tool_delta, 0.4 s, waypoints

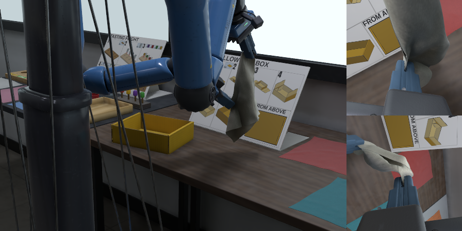R 230 216 1361, 40 84 36, 63 -54 56, 2. L 177 378 1393, 70 59 41, 21 39 -90, 2. Base. Camera 553, 0 29 96, 100 -1 0

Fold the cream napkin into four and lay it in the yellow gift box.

R494494502501499499498 L501496492497497507498 B500500500
